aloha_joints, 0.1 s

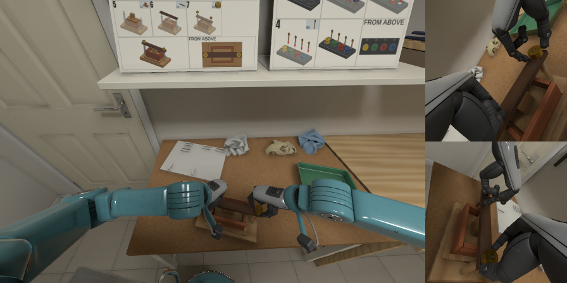R joints 65 53 -83 133 48 -54 25, 356 -99 146, 0 0 -100, 52 85 1, 17, tips 17 24 125, 15 68 125, 7 44 72. L joints 43 29 -69 134 15 -93 56, 354 39 141, 1 -1 -100, -91 40 -1, 0, tips 21 -44 80, 17 -47 124, 6 -44 75. Torso joints 325. Base. Head 11 43. Camera 141 15 626, 72 13 -68, 18 -98 0
[0.746, 0.498, -1.208, 2.334, 0.270, -1.619, 0.985, 0.00, 0.021, -0.044, 0.080, 0.017, -0.047, 0.124, 0.006, -0.044, 0.075, 1.126, 0.926, -1.453, 2.314, 0.841, -0.947, 0.442, 0.18, 0.017, 0.024, 0.125, 0.015, 0.068, 0.125, 0.007, 0.044, 0.072, 0.325, 0.000, 0.000, 0.000, 0.184, 0.753]

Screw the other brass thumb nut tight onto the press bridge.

[0.738, 0.500, -1.219, 2.309, 0.261, -1.603, 0.982, 0.00, 0.022, -0.044, 0.080, 0.014, -0.064, 0.128, 0.006, -0.044, 0.075, 1.127, 0.925, -1.453, 2.307, 0.845, -0.945, 0.437, 0.20, 0.006, 0.023, 0.125, 0.025, 0.068, 0.125, 0.007, 0.044, 0.072, 0.324, 0.000, 0.000, 0.000, 0.184, 0.753]
